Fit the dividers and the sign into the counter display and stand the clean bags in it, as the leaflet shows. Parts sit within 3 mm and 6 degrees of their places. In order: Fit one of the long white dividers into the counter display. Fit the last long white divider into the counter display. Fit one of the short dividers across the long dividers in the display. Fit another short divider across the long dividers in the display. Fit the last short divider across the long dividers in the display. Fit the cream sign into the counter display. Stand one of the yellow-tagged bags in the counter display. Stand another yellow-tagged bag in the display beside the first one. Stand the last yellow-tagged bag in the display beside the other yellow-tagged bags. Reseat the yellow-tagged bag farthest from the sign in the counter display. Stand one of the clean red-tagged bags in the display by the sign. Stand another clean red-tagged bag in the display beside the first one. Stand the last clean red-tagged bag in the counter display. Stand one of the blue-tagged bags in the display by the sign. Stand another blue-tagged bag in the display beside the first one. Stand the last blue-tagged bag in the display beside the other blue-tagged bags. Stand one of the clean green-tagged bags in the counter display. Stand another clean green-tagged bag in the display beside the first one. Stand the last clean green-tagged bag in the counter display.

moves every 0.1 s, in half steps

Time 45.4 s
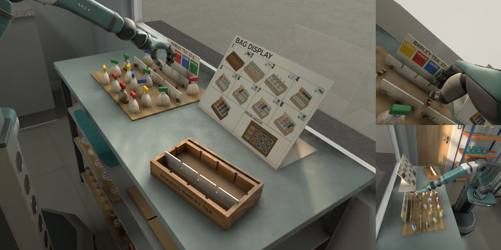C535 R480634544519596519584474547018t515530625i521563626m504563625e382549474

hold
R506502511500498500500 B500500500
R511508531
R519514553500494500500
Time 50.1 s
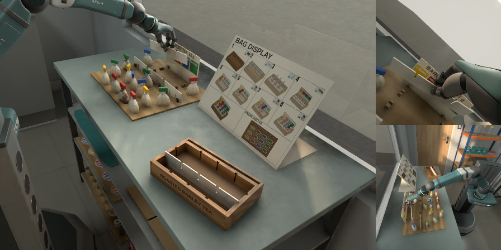C535 R480625572515597518576477560000t515540625i522553626m504555625e388560486

R461440531495490502500
R472460521495494502500
R485480511497496501500
hold
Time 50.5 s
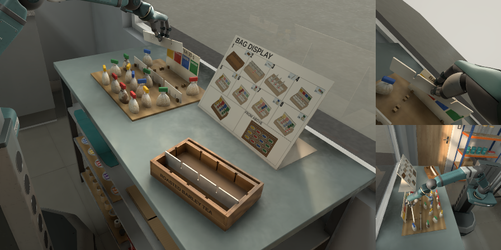C535 R475618576514598516574479564000t515540625i522553626m504555625e385558487

R499500502
hold
hold
hold
B499500500
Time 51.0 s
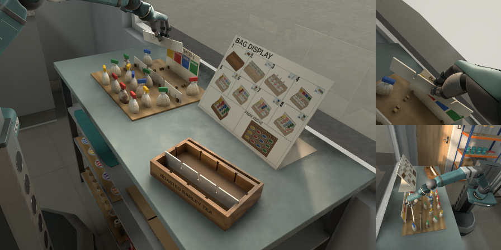C535 R475618576514598516574479564000t515540625i522553626m504555625e385558487

B495500500
B488500500
B481500500
B475500501
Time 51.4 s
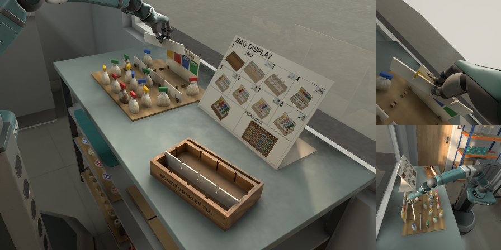C535 R477618570514598516574479564000t515540625i522553626m504555625e386558483

B470500501
B464500501
B459500501
Rt501508497i499493497 B453500501
